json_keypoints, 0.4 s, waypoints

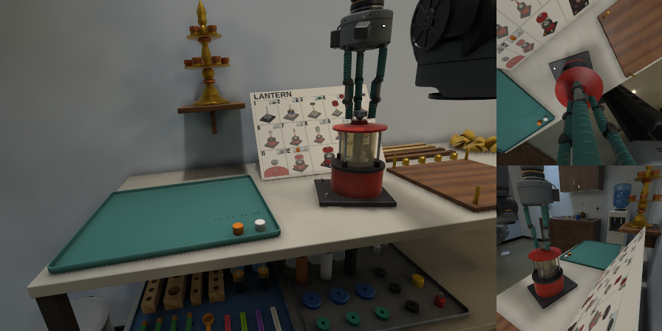R 370 -308 212, 1 -1 -100, -64 -77 0, 40. Base. Camera 254 328 286, 55 -78 -30, -83 -55 -7
{"arm": {"points": [369.1, -307.2, 332.5, 389.2, -285.2, 212.5, 350.6, -331.1, 212.5]}, "base": [0.0, 0.0, 0.000]}

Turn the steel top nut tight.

{"arm": {"points": [369.1, -307.5, 332.3, 363.7, -278.5, 212.2, 375.0, -337.4, 212.4]}}
